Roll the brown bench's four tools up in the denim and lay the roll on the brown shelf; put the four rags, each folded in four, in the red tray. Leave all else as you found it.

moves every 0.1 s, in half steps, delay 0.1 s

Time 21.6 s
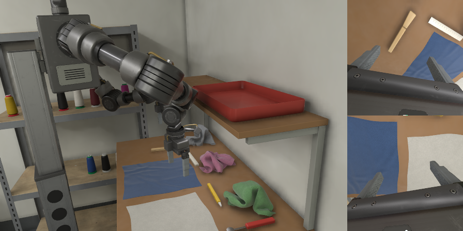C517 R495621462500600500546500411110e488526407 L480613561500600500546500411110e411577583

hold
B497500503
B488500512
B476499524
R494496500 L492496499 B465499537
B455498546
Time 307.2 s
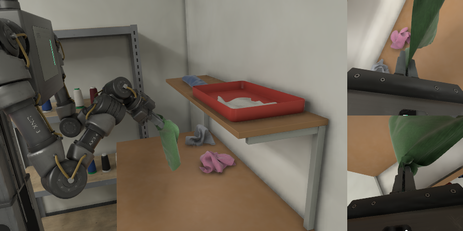C517 R484579468562572531495464593003e418587399 L475585511574567489435564459002e375590525

R500510496500504502500 L497488514
hold
L500500504
hold
hold
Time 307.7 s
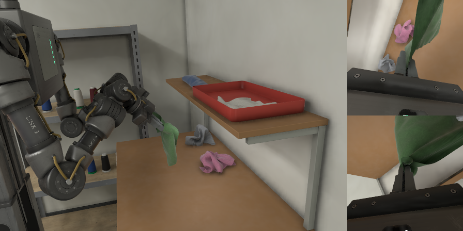C517 R483581468561573531498462593003e417587398 L474582514572570496434566466002e378589521

hold
R503502492
hold
hold
hold
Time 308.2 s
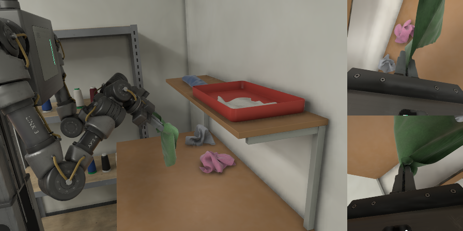C517 R483581468561573531498462593003e417587398 L474582514572570496434566466002e378589521

hold
hold
hold
hold
hold
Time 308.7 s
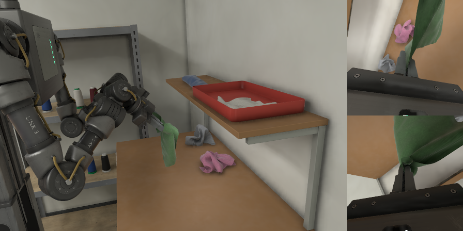C517 R483581468561573531498462593003e417587398 L474582514572570496434566466002e378589521

hold
hold
R502500494496502500511 L498502500500500498500
R502500496496504498529 L498500498
R504502496 L500500498
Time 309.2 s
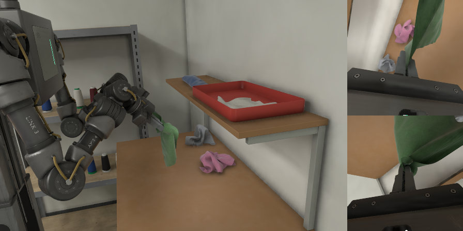C517 R483581468561573531498462593003e417587398 L474582514572570496434566466002e378590523

R506504496500504498532 L502502494
R506506494508506501500 L503498490498502498500
R511510493516510501510 L503490492
R515516489526514502500 L502486494498500498500
R519520487532516502504 L504482496
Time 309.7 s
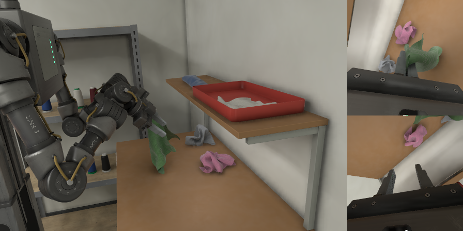C517 R485583467563571531503458591048e419586393 L474582513573568495434567466002e378590523

R517518489532514502500e413526533 L504480496498500496500
R515516491528512504500e377530607 L504480494
R507514492518508503500e409518593 L502488500
Re474504520
R502500494e523498462 L502500502
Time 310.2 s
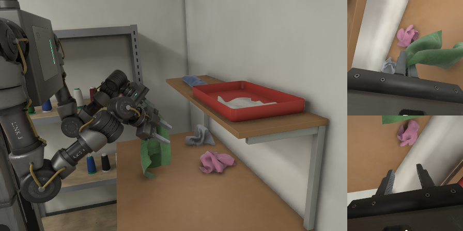C517 R488588465565564540514437577052e396591408 L475577512574567494436568465002e380589519

R502500494502502500503e538496449
R505506490508504503500e511500485 L505492492500498498500e504500504
R504514494520506506500e473504534 L505482492498498498500e508500507
R502520500525508508500e463502543 L504474498496498496500e512496505
R500522500527510510500e474502522 L506472496496500496500e512496499
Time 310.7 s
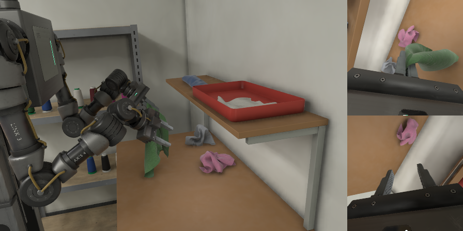C517 R490589463565562543518432572055e398591404 L476576511575566495437569464002e381589519

R502522494527508510500e486502501 L508472495496500496500e514498503
R503524490529508512500 L511474491498500496500e514498505
R501522490529508512500 L511474491498498494500e517496509
R498520496527506514500 L510474495498498494500e517496511
R496520500525506514500 L508476499496500496500e515496507
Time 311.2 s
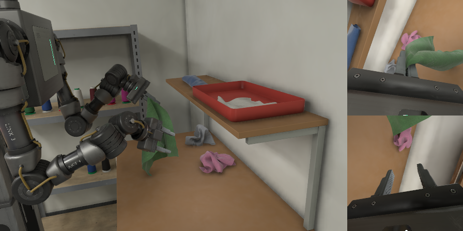C517 R490595462563556553530419551055e393592406 L478569510577563494440570462002e385588520

R496520500525504516500 L508476499496500496500e515496507
R496520496525504518500 L508478497e516496505
R498520494525504518500 L508480495498498498500e516494501
R496520498525504518500 L508480495498498498500e516494499
R494518500525504518500 L508480497e516494505
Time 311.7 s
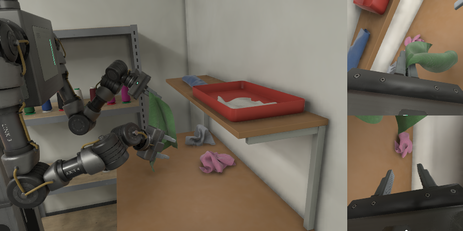C517 R489600461558552563544415530055e394592402 L481563509579561493442571459002e388587521

R492518501525504520500 L506482498498500498500e513496509
R492518501523502520500 L504484498498500498500e511498513
R492516497523502520500 L504488498
R492514497522502522500 L504492498500500498500
R492516497520502522500
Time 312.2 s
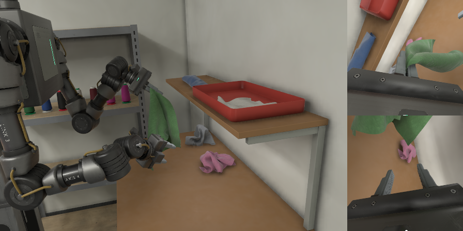C517 R487605461551547572559420510055e394592399 L482559508580559492443571458002e392585522

R492514499520502522500
R490514501520502522500
R490512499520502524500
R490512499520502524500
R490512497520502524500
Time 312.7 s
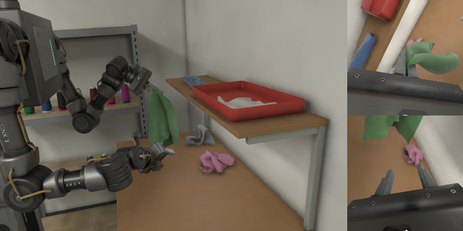C517 R485608461544542579574433495055e396591397 L483558508580559492444571458002e392585522

R490510497518500523500
R490508497518500523500
R492508499518500525500e512496477
R490508499518500525500e512496475
R490506495516500525500e510496473
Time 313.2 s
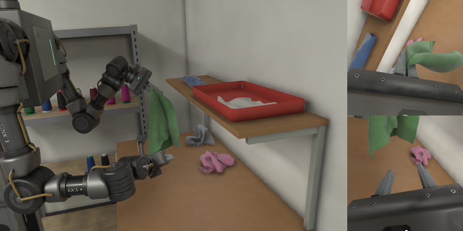C517 R483611461536537586587453484055e398591394 L483558508580559492444571458002e392585522

R490506495516502525500e508494471
R490504495516500525500e510494475
R488506495516500525500e509496487
R490504495514500521500e507498490
R494502498511500517500e507498488
